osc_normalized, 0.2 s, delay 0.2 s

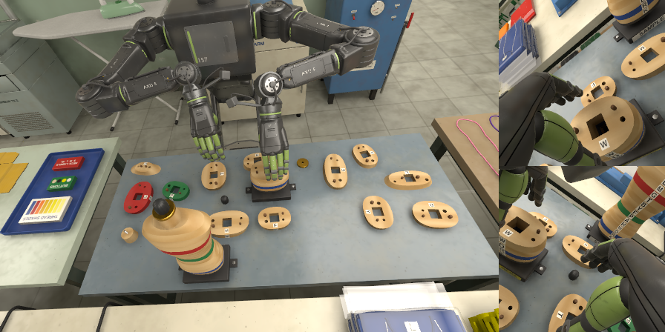R 422 11 172, 0 16 -99, 99 10 1, 92, tips 15 -7 124, 21 100 125, 4 100 125, -13 101 122, -28 100 104. L 494 161 148, -1 0 -100, -100 -1 1, 95, tips 15 9 124, 21 -100 126, 4 -103 125, -13 -103 122, -28 -102 103. Base. Camera 966 161 738, -62 -8 -78, 2 99 -11

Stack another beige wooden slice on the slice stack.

[-0.089, 0.241, -0.200, 0.042, 0.005, -0.036, -0.92, 0.000, 0.000, 0.000, 0.000, 0.000, 0.000, 0.000, 0.000, 0.000, 0.000, 0.000, 0.000, 0.000, 0.000, 0.000, 0.001, -0.001, 0.030, 0.004, 0.004, 0.001, -0.99, 0.000, 0.000, 0.000, 0.000, 0.000, 0.000, 0.000, 0.000, 0.000, 0.000, 0.000, 0.000, 0.000, 0.000, 0.000, 0.000, 0.000, 0.000]
